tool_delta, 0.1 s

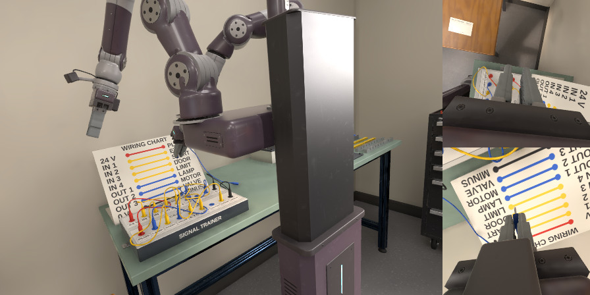R -196 203 911, -48 77 43, -82 -21 -54, 10. L -382 62 678, -35 90 -24, -58 0 82, 18. Base. Camera 1240, -3 22 98, 99 12 0

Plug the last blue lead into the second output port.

R499501502500500500490 L501502502500500500500 B495499500
